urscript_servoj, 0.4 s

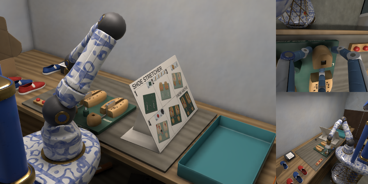R joints 32 37 79 138 -50 37 23, 303 220 60, -1 19 -98, 49 86 16, 59, tips 0 -38 146, 33 18 147, -32 18 146. Torso joints 521. Base. Camera -516 -696 754, 75 49 -45, 56 -83 3
servoj([0.5641, 0.6426, 1.3814, 2.4033, -0.8691, 0.6474, 0.3948])
rq_move(149)
set_thumb([0.000, -0.038, 0.146])
set_index([0.033, 0.018, 0.147])
set_middle([-0.032, 0.018, 0.146])
set_torso([0.521])
set_base([0.000, 0.000, 0.0000])

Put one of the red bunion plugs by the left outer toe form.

servoj([0.5758, 0.6410, 1.3976, 2.4009, -0.8579, 0.6569, 0.3871])
rq_move(141)
set_thumb([0.000, -0.040, 0.146])
set_index([0.035, 0.020, 0.147])
set_middle([-0.034, 0.020, 0.146])
set_base([0.000, 0.000, 0.0001])
